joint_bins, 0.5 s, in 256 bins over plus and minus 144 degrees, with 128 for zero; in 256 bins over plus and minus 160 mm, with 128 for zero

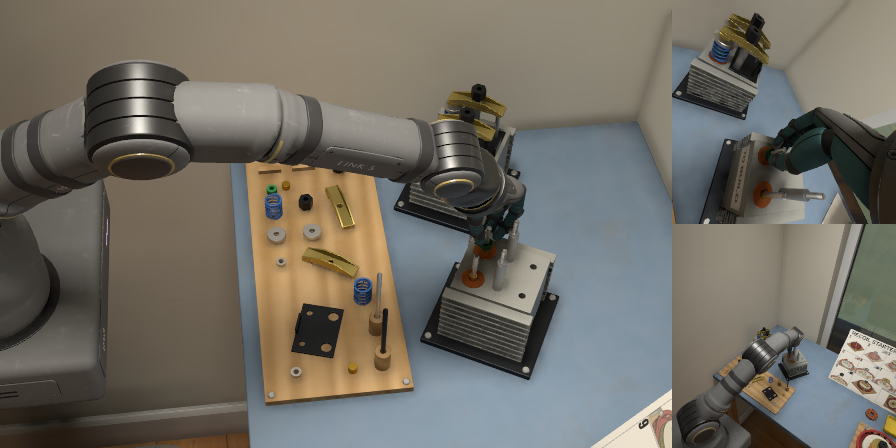R joints 21 49 28 76 -4 31 -34, 627 32 124, -6 -4 -100, 87 49 -7, 10, tips 12 28 105, 20 51 105, 6 50 106. Torso joints 579. Base. Camera 355 -720 1071, 8 64 -77, 99 -12 0

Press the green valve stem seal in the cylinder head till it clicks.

128 128 128 128 128 128 128 0 128 128 127 128 123 128 127 127 128 128 128 128 128
